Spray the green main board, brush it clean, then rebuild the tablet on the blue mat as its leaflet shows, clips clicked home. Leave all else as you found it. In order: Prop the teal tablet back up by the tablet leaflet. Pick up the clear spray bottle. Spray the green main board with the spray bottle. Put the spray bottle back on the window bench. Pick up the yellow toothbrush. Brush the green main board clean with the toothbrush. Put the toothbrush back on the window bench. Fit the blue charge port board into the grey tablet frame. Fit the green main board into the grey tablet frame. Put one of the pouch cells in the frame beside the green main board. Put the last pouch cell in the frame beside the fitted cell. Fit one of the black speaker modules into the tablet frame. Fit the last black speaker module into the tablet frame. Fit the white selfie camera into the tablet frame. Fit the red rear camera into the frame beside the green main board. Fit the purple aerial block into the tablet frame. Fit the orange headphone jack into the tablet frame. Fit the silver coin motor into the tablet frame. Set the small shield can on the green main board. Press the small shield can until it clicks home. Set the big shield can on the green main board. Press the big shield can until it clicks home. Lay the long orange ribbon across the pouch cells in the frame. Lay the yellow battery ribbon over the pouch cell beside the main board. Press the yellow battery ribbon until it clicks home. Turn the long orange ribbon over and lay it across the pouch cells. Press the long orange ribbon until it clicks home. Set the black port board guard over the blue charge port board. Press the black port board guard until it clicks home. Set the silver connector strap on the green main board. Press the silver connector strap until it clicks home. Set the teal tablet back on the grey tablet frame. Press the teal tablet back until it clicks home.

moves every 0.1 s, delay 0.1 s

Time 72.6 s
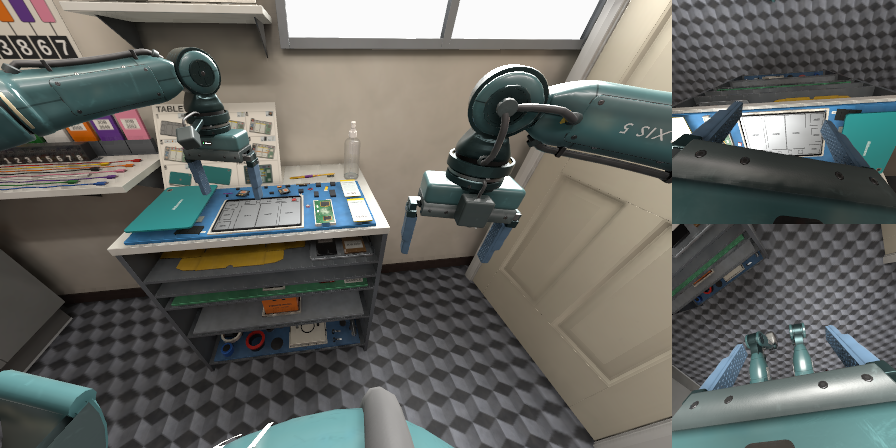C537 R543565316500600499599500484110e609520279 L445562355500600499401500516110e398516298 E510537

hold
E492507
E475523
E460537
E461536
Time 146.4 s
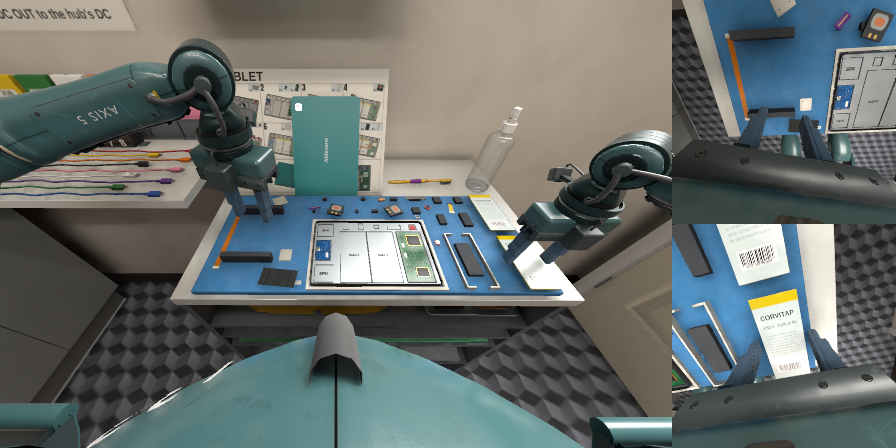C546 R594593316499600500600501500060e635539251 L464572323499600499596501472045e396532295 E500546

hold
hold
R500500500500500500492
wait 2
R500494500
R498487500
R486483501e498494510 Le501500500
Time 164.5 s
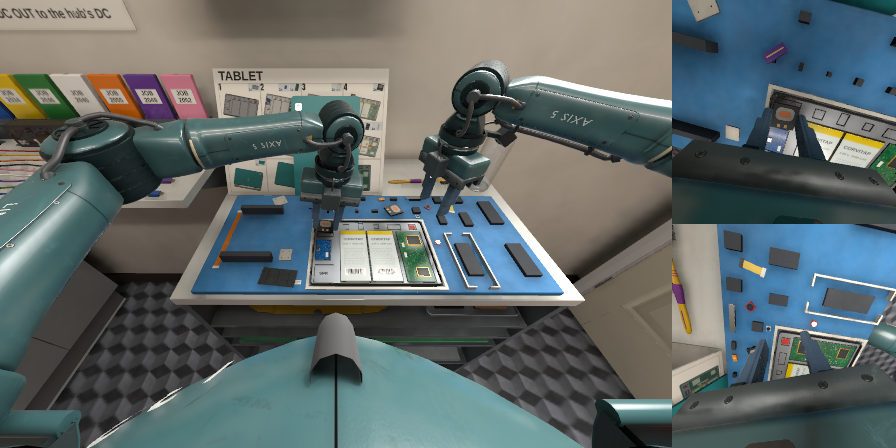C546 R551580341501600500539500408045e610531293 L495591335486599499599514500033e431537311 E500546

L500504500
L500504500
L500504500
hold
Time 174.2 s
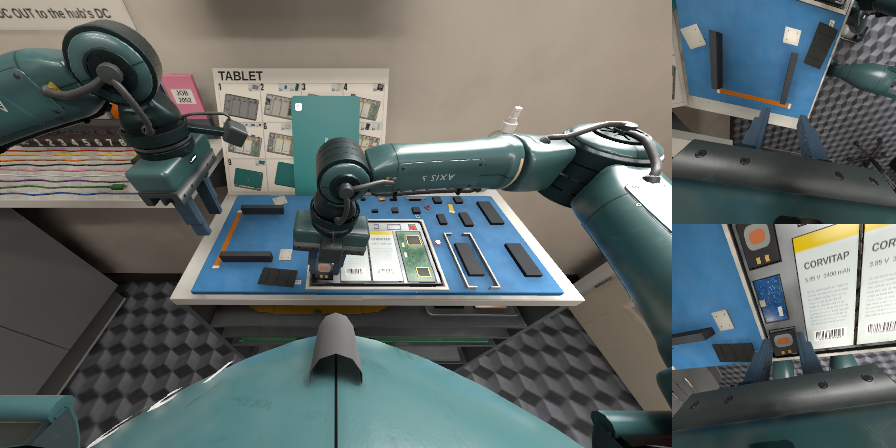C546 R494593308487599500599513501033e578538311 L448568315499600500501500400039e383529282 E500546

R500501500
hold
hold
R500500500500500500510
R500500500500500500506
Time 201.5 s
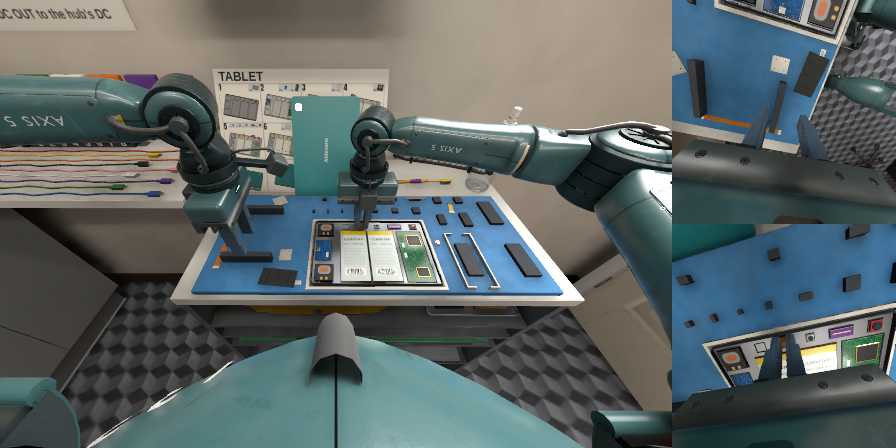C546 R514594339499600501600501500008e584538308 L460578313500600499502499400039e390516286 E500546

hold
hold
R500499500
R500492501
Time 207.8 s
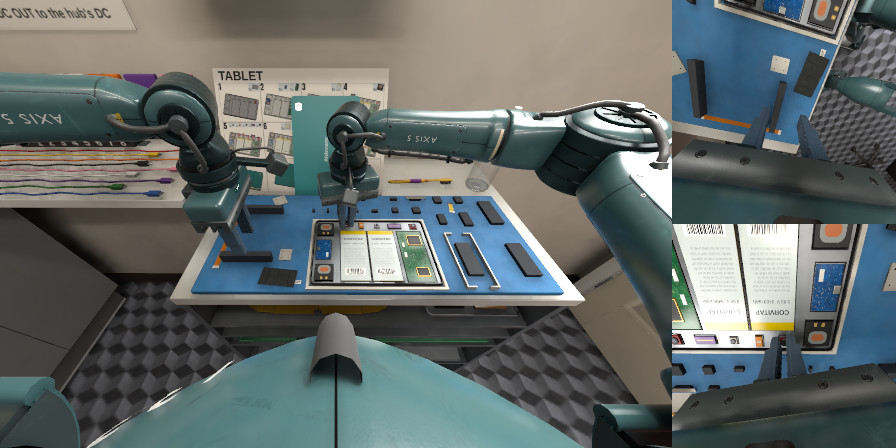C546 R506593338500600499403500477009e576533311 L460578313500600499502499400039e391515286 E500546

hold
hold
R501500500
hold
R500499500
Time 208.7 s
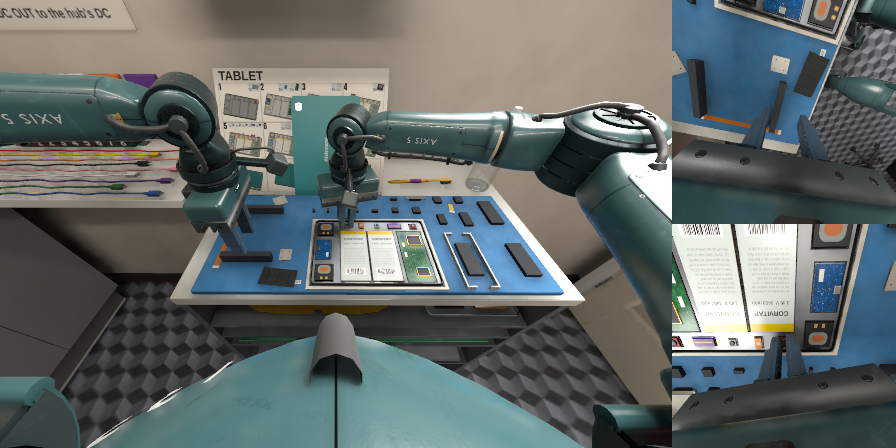C546 R506593338500600499402500478009e576533311 L460578313500600499502499400039e391515286 E500546

R501500501
R501501500
R500502499
hold
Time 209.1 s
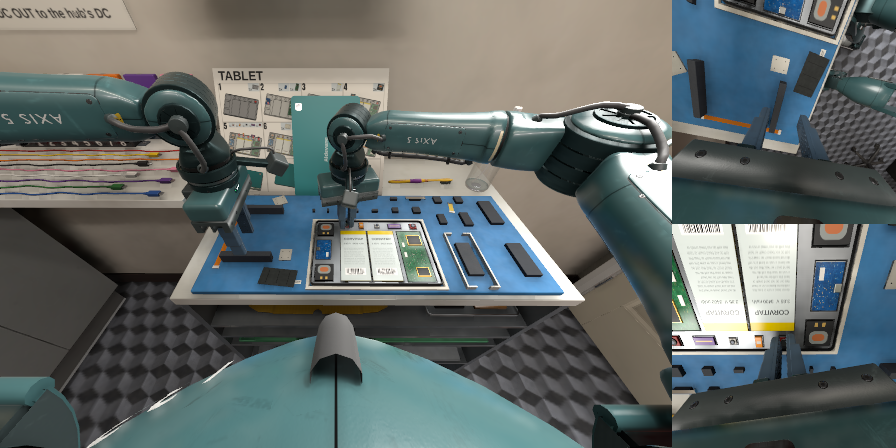C546 R506593339500600499402500478009e576533311 L460578313500600499502499400039e391515286 E500546

hold
hold
R500500500500499500500
R500498499
hold
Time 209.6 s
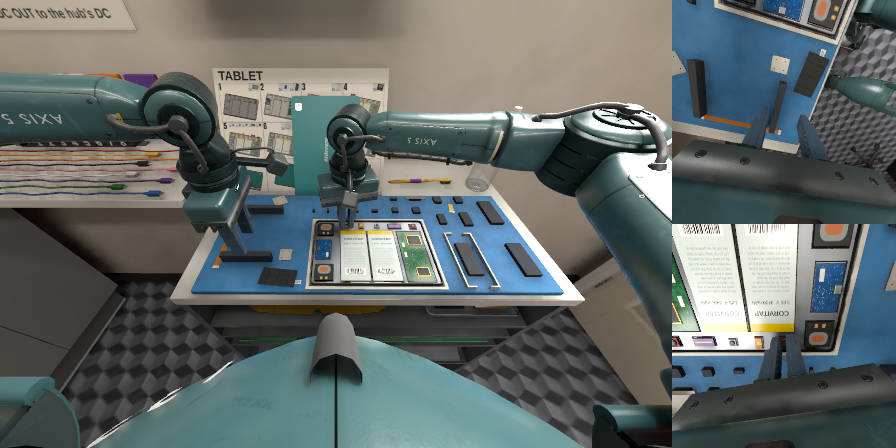C546 R506594338500600499403500477009e576533311 L460578313500600499502499400039e391515286 E500546

R500499500
R500501501
R500503500
hold
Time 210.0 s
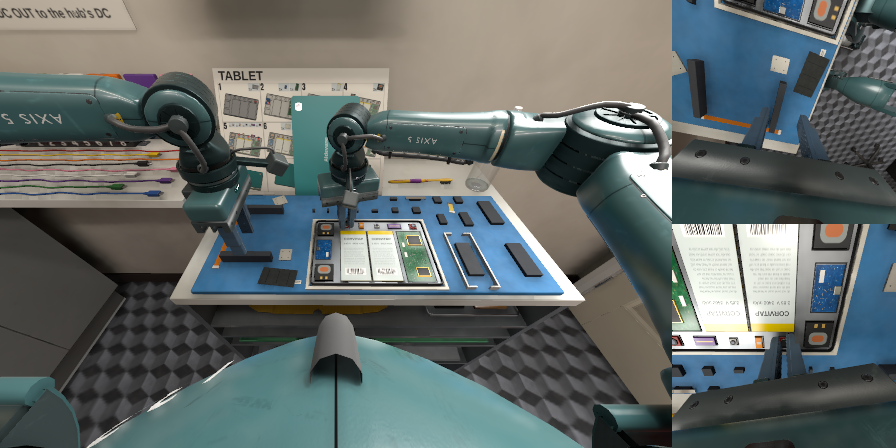C546 R506593338500600499403500477009e576533311 L460578313500600499502499400039e391515286 E500546

hold
R501500500
hold
R500499499
R499499499
R499499500
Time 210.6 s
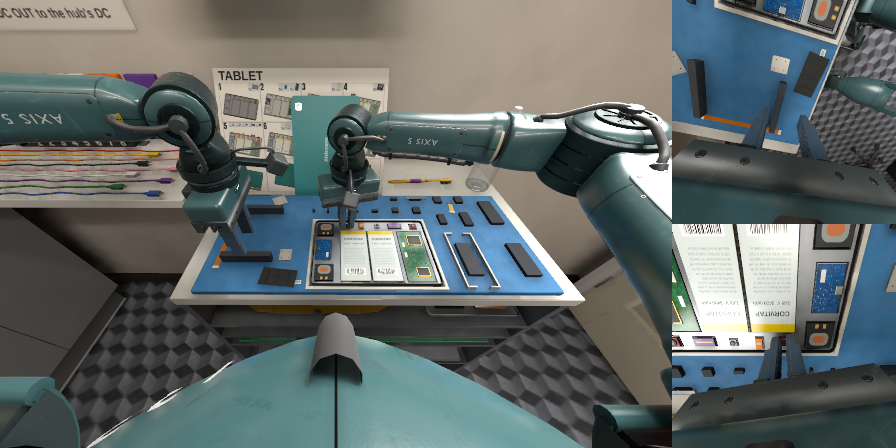C546 R506594338500600499403500477009e576533311 L460578313500600499502499400039e391515286 E500546

R499500501
R500500502
R501500501
R501501500
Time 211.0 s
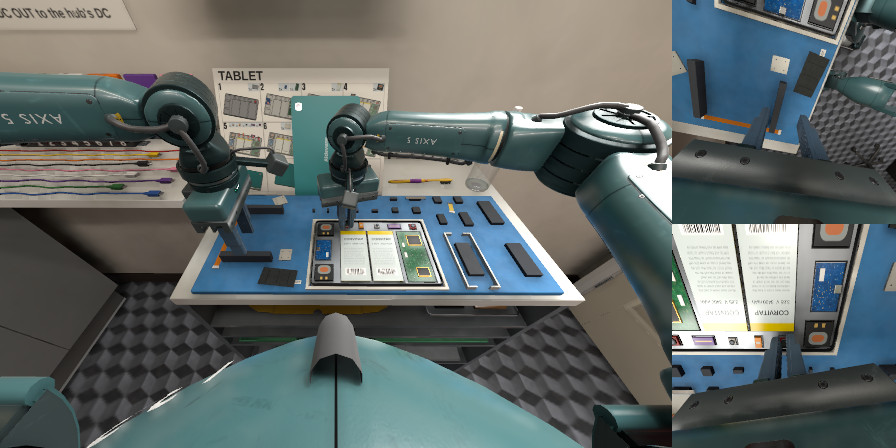C546 R506593338500600499403500477009e576533311 L460578313500600499502499400039e391515286 E500546

hold
hold
R500501500
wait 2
R500500500500500500510
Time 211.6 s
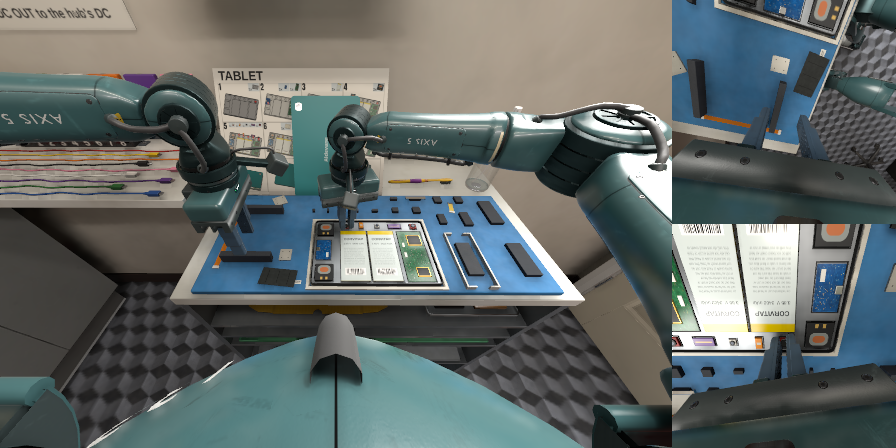C546 R506594338500600499403500477009e576533311 L460578313500600499502499400039e391515286 E500546

R500500500500500500506
hold
hold
R500499500
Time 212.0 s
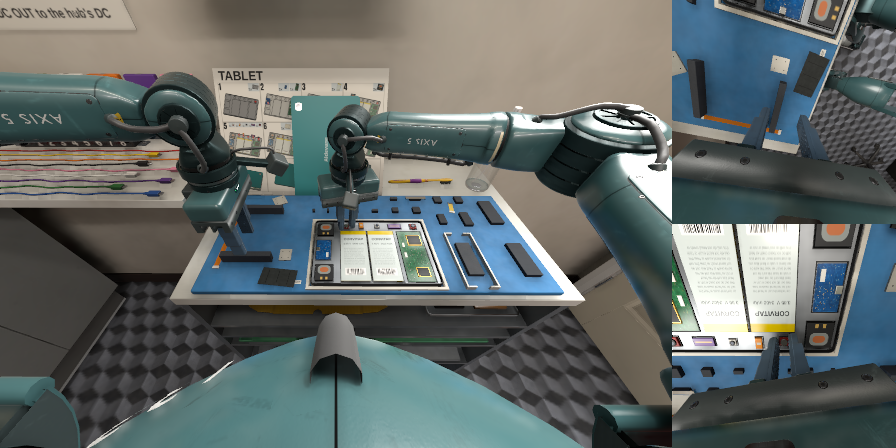C546 R506594338500600499403500477015e576533311 L460578313500600499502499400039e391515286 E500546

R500493500
R501484500500499500500
R508474498500497500500
R517468494500494500511 L501499500
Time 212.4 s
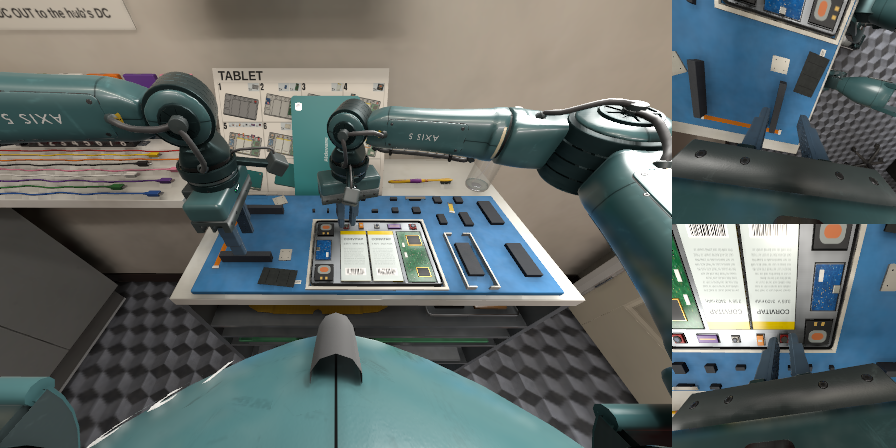C546 R506591338500600499403500477015e576532311 L460578313500600499502499400039e391515286 E500546

R532466489501489500500 L507495502
R545468485500484500518 L516493505
R554472482500482500500e548488476 L529507510
R556477481499481499507e549490471 L538523513
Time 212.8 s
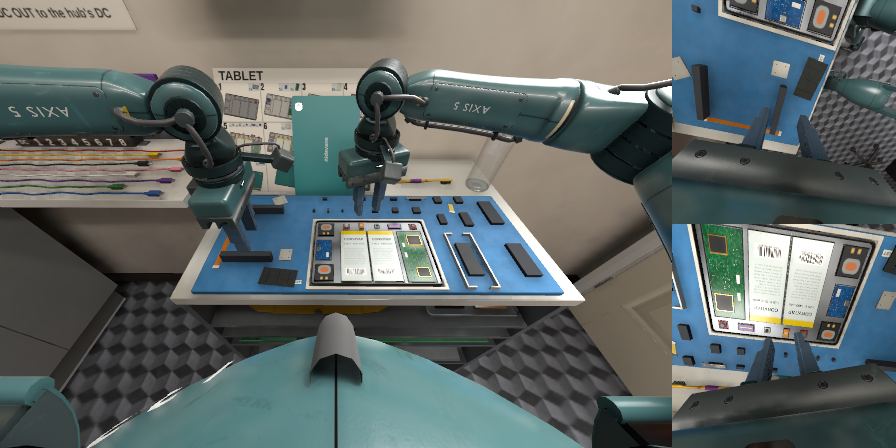C546 R521575333500600500409500459033e594524303 L465577314500600500502500400039e397514291 E500546

R558481481499480499500e547497468 L529529510
R558484481499480499506e547503464 L514525504
R558485480500480499500e544503460 L503515501
R559487480499480499505
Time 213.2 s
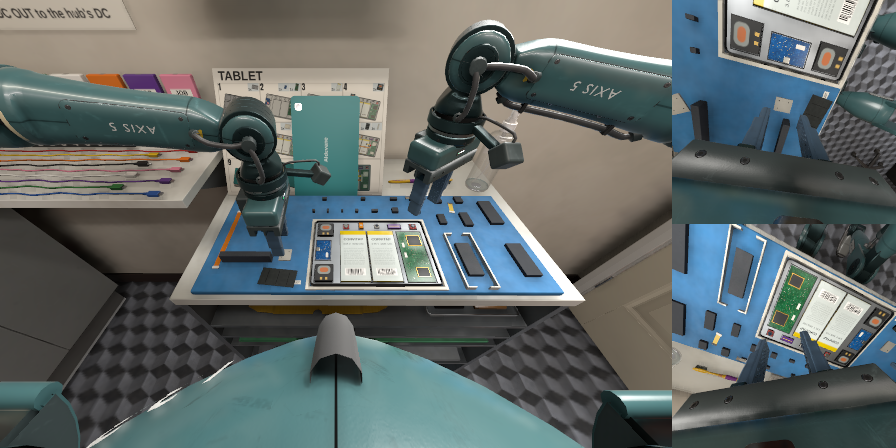C546 R543568327500600500422500438046e609524292 L474587318499600499502499400039e404517297 E500546

R560488479499479500500 L500501500
R560490479499479500500
R561492480499479499500
R560494480499479499500
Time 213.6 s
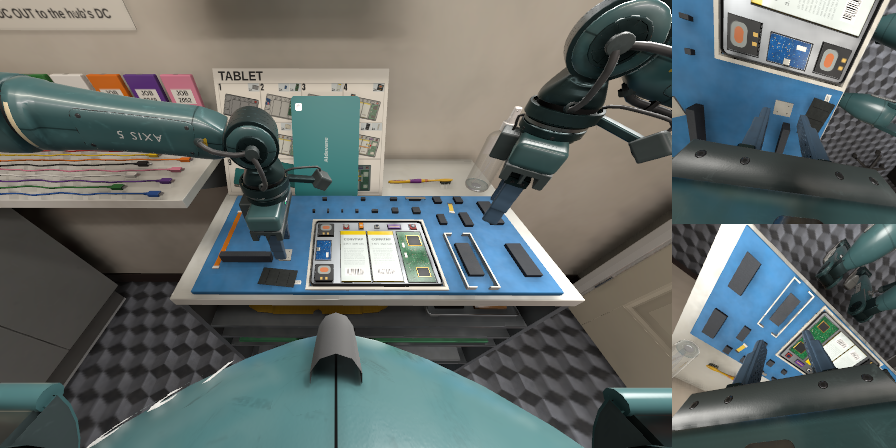C546 R568562318500600500444500417051e626528273 L475588318500600499502499400039e404517298 E500546

R559497480500479499500
R557500481500481499500
R543505486499485499500
R528508491499490499500
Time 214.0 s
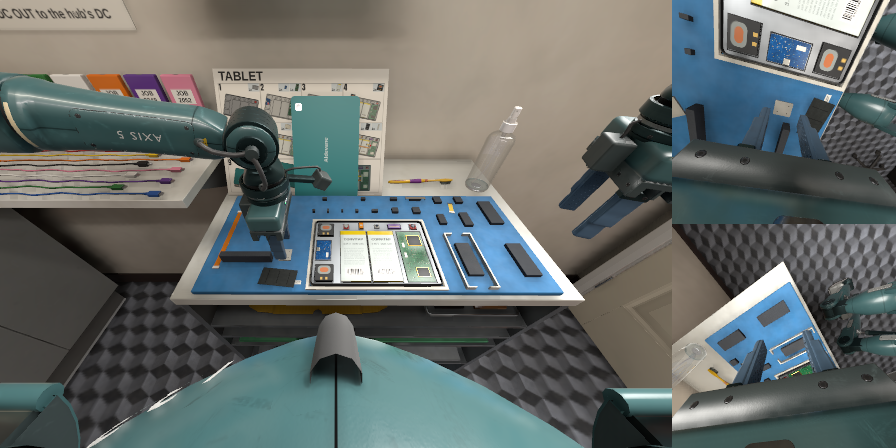C546 R593561310500600501471501404051e634534252 L475588318500600499502499400039e404517298 E500546

R514506496
hold
R500500500500500500500
hold
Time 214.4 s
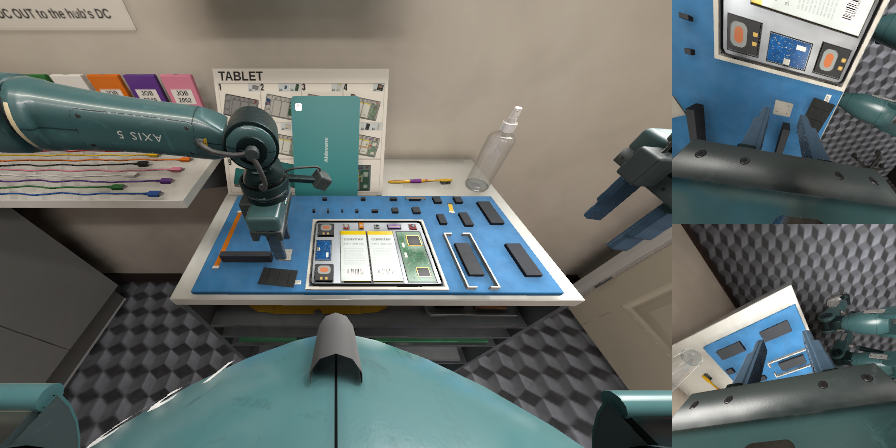C546 R601563308500600500480500402051e635536246 L475588318500600499502499400039e404517298 E500546

R500500500 L500502500
L500510500
L500519501
L500519501
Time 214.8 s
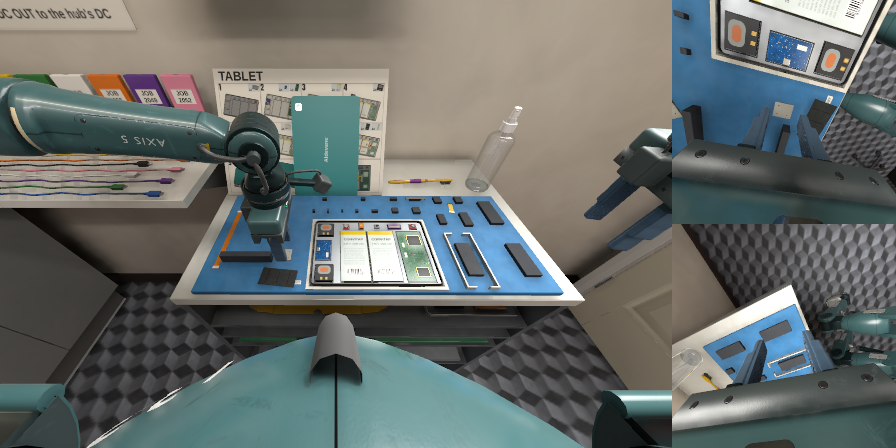C546 R601563308500600500480500402051e635536246 L475592318499600499502499400039e404519298 E500546

L500512501
L500506500
hold
L500501500
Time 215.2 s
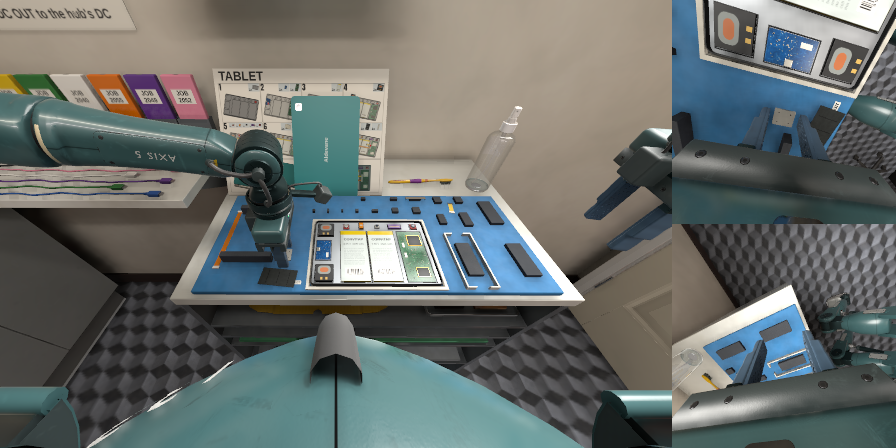C546 R601563308500600500480500402051e635536246 L475595318500600499502499400039e405521299 E500546

L500501500500500500481
hold
hold
hold
hold
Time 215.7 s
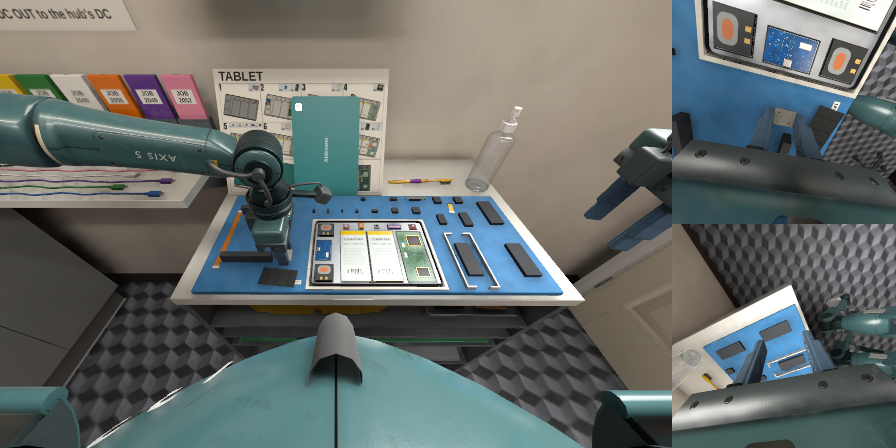C546 R601563308500600500480500402051e635536246 L475595318499600499502499400028e405521299 E500546

L500501501501500500492
hold
hold
L500495501
L502488500500501500500
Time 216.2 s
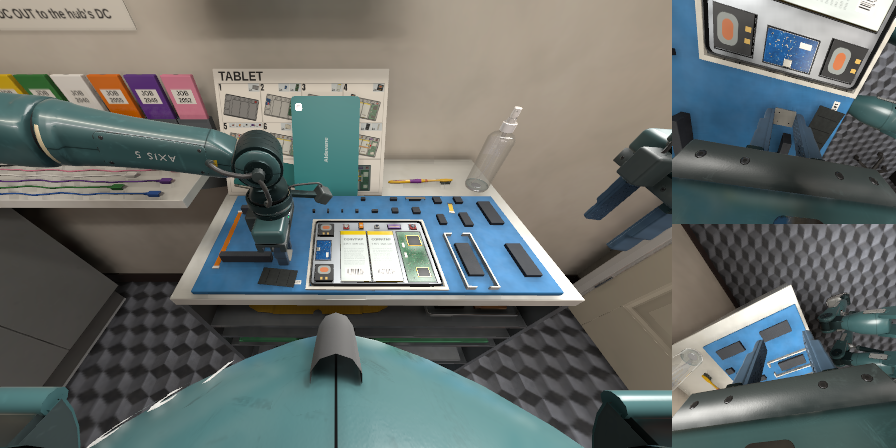C546 R601563308500600500480500402051e635536246 L475595318499600500502500400027e405521299 E500546

L513483498500509500500
L526482496500518500500e521489508
L540485494500527500500e535490514
L550489493500532500500
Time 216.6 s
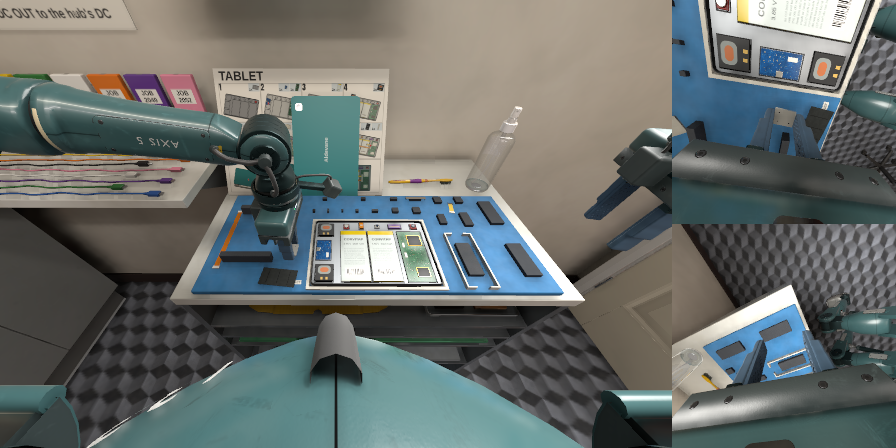C546 R601563308500600500480500402051e635536246 L480589317499600500489500401027e409518300 E500546

L555494491500536500500
L555496491500537500500
L555498491500536499500
L555499492500536499500
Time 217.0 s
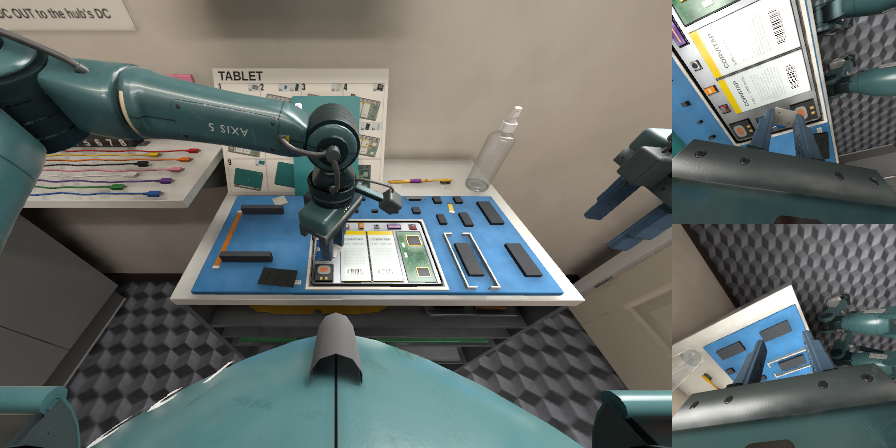C546 R601563308500600500480500402051e635536246 L502586314499600500442499419027e429517308 E500546

L555502492500537499500
L554503492500537500500
L554506491500536500500
L550509492500533499500e549509493
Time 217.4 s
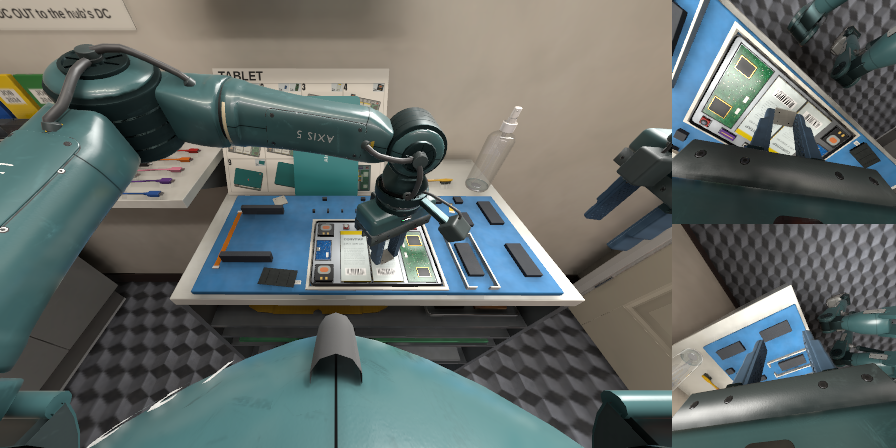C546 R601563308500600500480500402051e635536246 L526586311499600499408499460027e451521310 E500546

L537511494500525499500e536509493
L523511498501515499500
L510508500501507499500
L503504500
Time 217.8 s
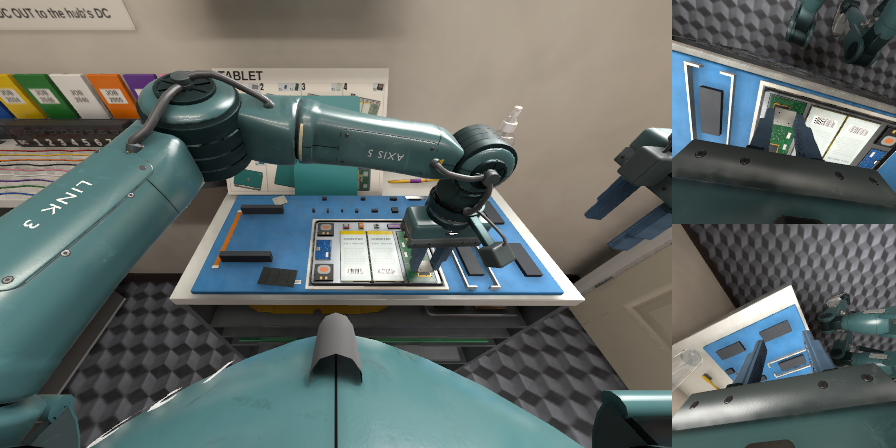C546 R601563308500600500480500402051e635536246 L542590308500600499400499497027e468525307 E500546

hold
L499500500500500500500
hold
L499502500
L499504500499500501500
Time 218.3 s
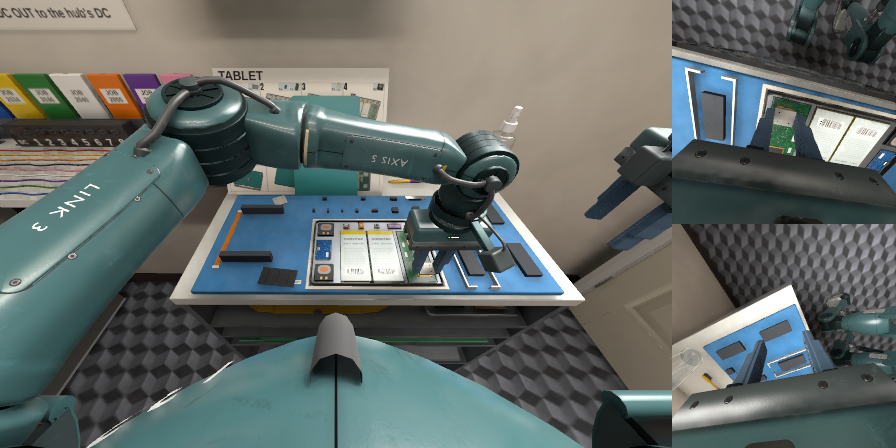C546 R601563308500600500480500402051e635536246 L543591308500600500400500499027e468526307 E500546

L500505501
L500505500500500500500
L500504500
L500504500
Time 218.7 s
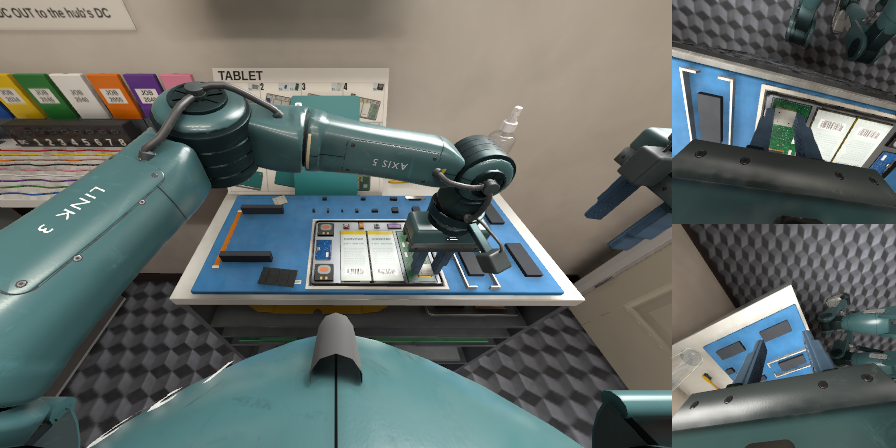C546 R601563308500600500480500402051e635536246 L543593308499600499400499499027e468527307 E500546

hold
hold
L500501500500500500510
L500501500500500500505
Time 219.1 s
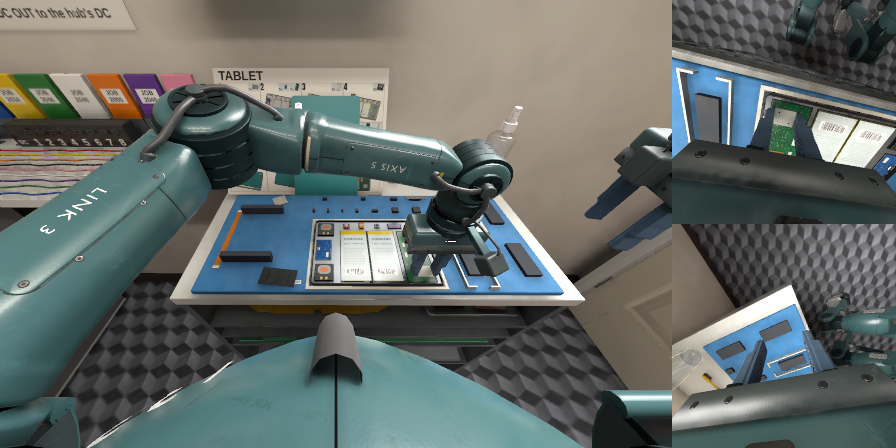C546 R601563308500600500480500402051e635536246 L543594308500600499400500499027e468528308 E500546

hold
hold
L500500500
L500496500
L500492500
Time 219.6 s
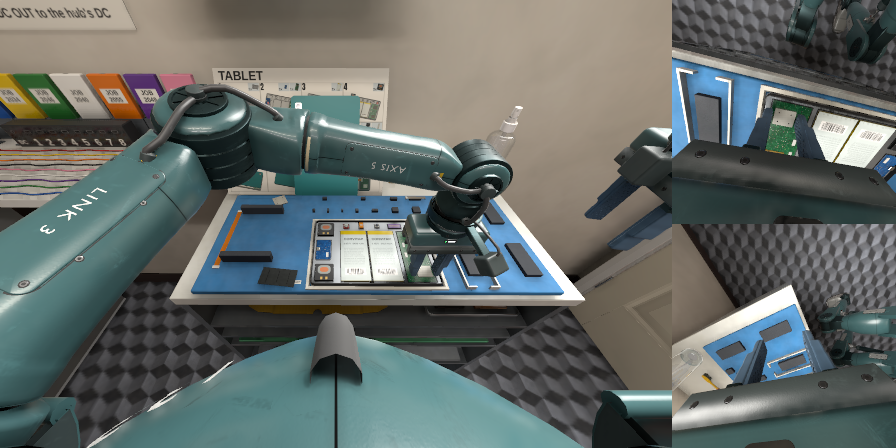C546 R601563308500600500480500402051e635536246 L543593308500600499400500499032e468527307 E500546

L500493500
L500496500501500500500
hold
hold
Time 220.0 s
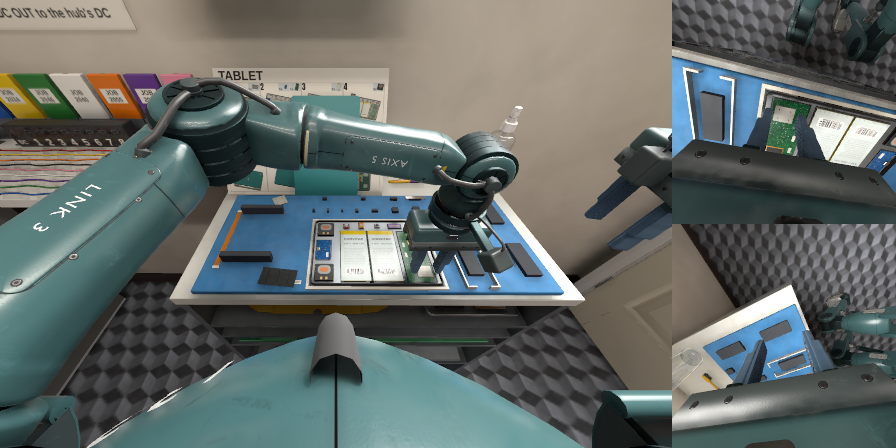C546 R601563308500600500480500402051e635536246 L543591308500600500400500499032e468526307 E500546

hold
L500500500500500500468
hold
hold
hold
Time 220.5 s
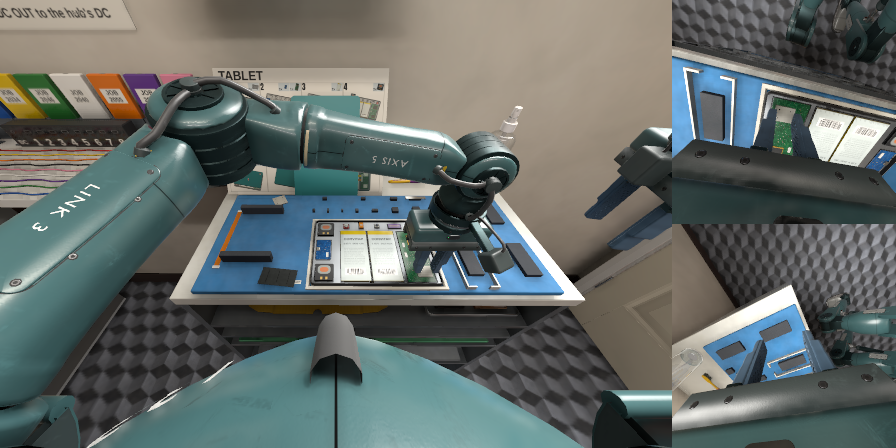C546 R601563308500600500480500402051e635536246 L543591308500600500400500499017e468526307 E500546

hold
hold
L500503500
L500508500
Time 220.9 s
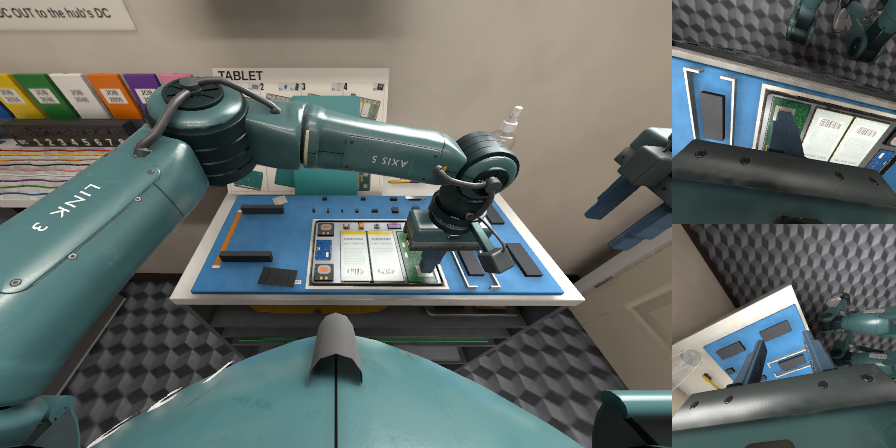C546 R601563308500600500480500402051e635536246 L543591308500600500400500499000e468526307 E500546

L500511499
L500512499
L500513499
hold
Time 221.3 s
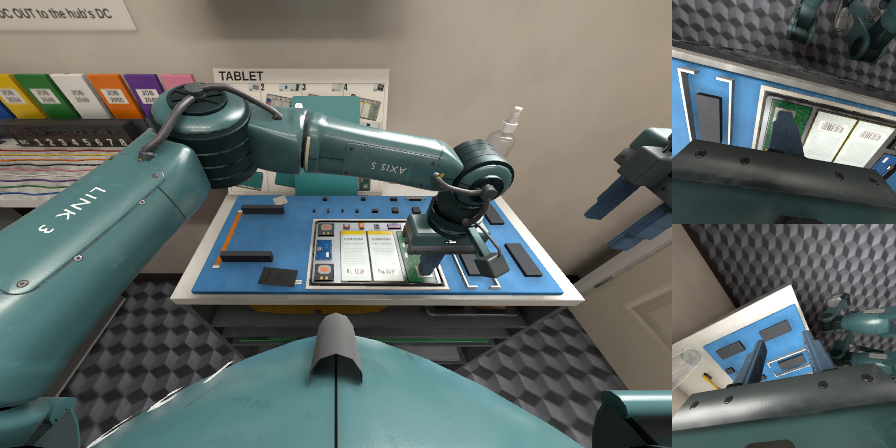C545 R601563308500600500480500402051e636536246 L543594308500600500400500499000e468527308 E500546

hold
L500501500
L498491501499500500510
L487482508500498500508
L474478517500495500518
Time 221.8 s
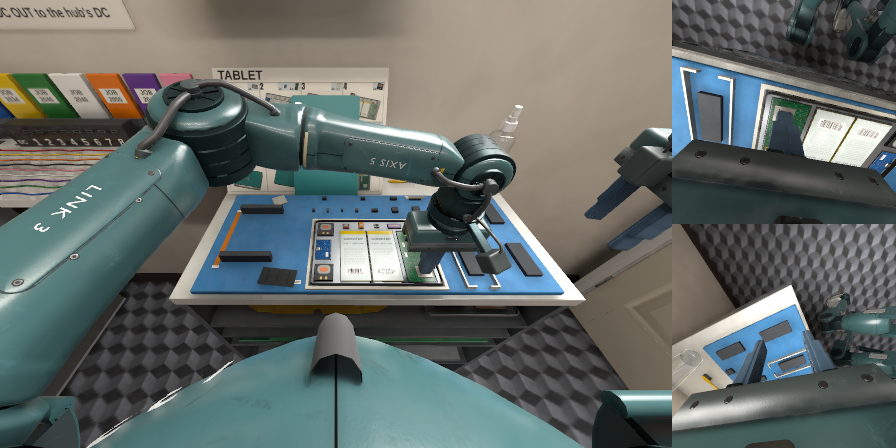C546 R601563308500600500480500402051e635536246 L542591308500600500400500499003e468527307 E500546

L461482527500493500500
L452488533500492500519
L447491536500491500500
L446494537500491500509
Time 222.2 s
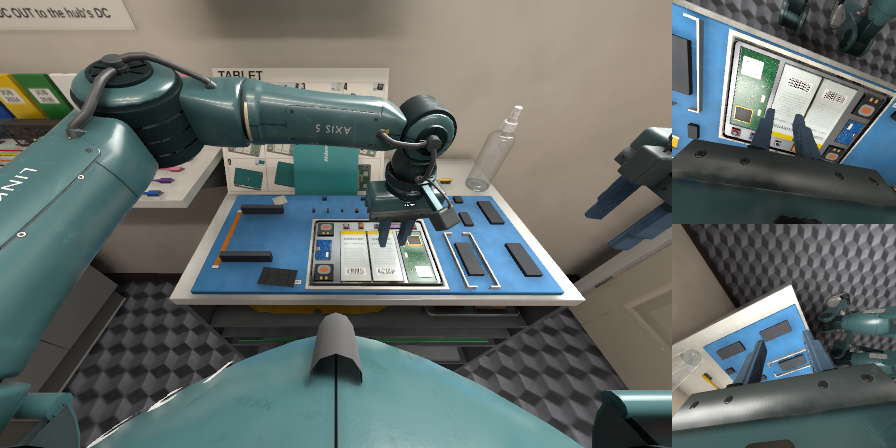C546 R601563308500600500480500402051e635536246 L524584320500600500401500488027e453523310 E500546

L446496537500491500500
L446497536500491500508
L447499536500491501500e464500495
L446500537500491501500e468500494
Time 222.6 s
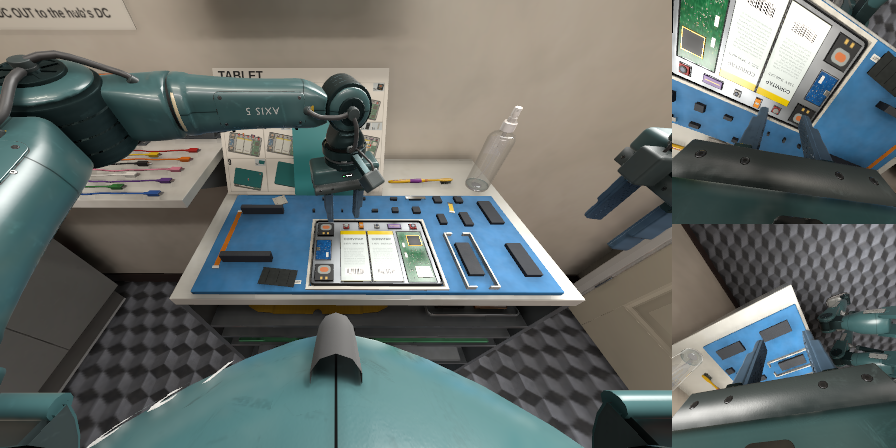C546 R601563308500600500480500402051e635536246 L501583336501600500403501475044e433523310 E500546

L447501537500491500500e470502493
L446502537500491500500
L447505536500491500500
L451507533500492501500
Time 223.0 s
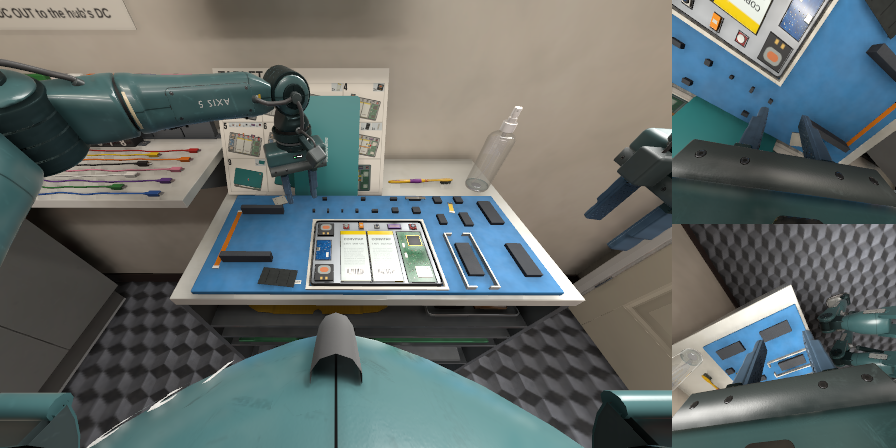C546 R601563308500600500480500402051e635536246 L479583351501600500407500462044e419524307 E500546

L462510526500494501500
L476512516500496500500
L488508508
hold
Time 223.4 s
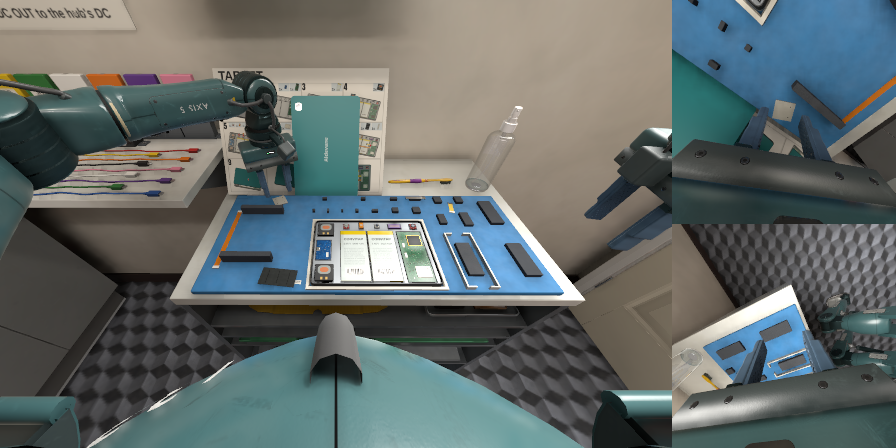C546 R601563308500600500480500402051e635536246 L464588361501600499411500455044e414528305 E500546

hold
L501500500
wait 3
L501500500
hold
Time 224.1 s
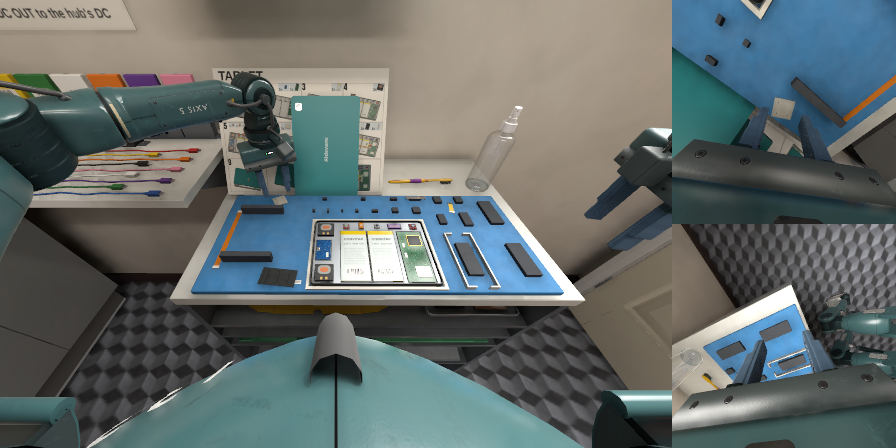C546 R601563308500600500480500402051e635536246 L464588361500600500411500455044e414528305 E500546

hold
hold
L500511500500499501500
L501521501
L501521501
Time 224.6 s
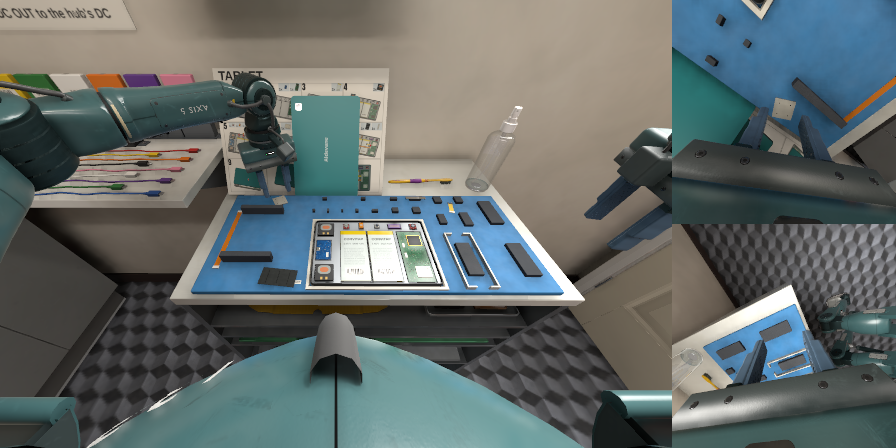C546 R601563308500600500480500402051e635536246 L464589361500600500411500454044e414528306 E500546

L500512501
L500506500
hold
L500501500500500500481
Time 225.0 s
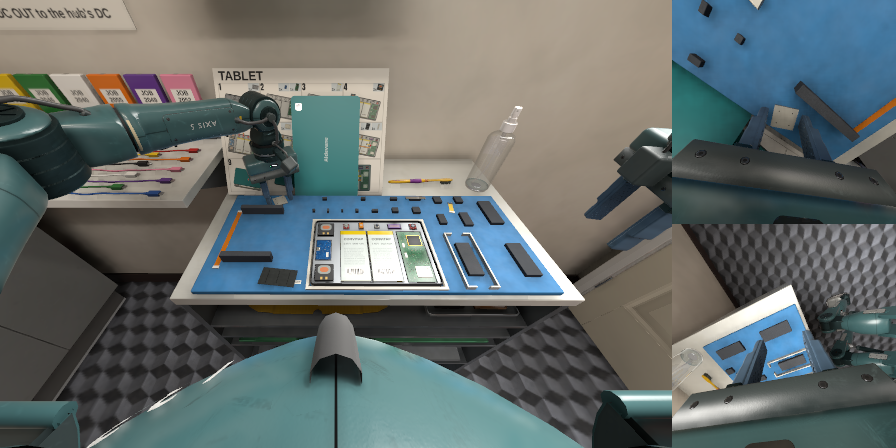C546 R601563308500600500480500402051e635536246 L465595361500600500411499454044e415531306 E500546

hold
hold
hold
hold
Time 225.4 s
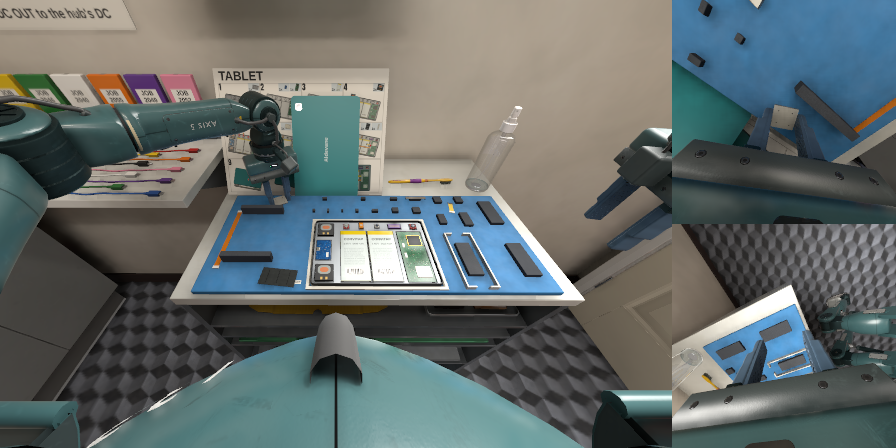C546 R601563308500600500480500402051e635536246 L465595361500600500411499454031e415531306 E500546

L500501499500500500492
hold
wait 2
L500495500
L502489499500499500500
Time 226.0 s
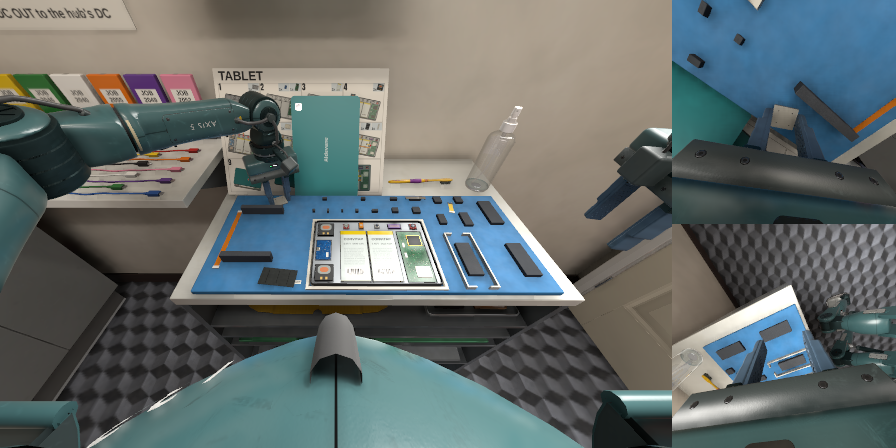C546 R601563308500600500480500402051e635536246 L465595361499600499411499454031e414531306 E500546

L513483495500495500500
L527482488500489500500
L541485482500484500500
L548490479500481500500e525487506
